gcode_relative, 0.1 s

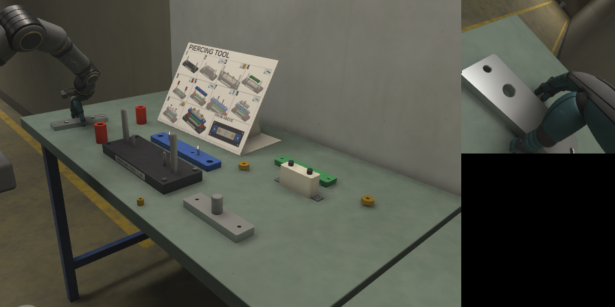R 465 206 15, 0 0 -100, 7 100 0, 69, tips 13 -2 104, 20 80 106, 5 81 105. Base. Camera -25 -1185 500, 59 70 -40, 77 -64 2

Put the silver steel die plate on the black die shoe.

G91 G1 X0.0 Y0.0 Z0.0 A0.0 B0.0 C0.0 S63.7
M100 (thumb) -0.1 5.7 -0.4
M100 (index) 0.1 -3.5 -0.3
M100 (middle) 0.0 -5.4 0.0
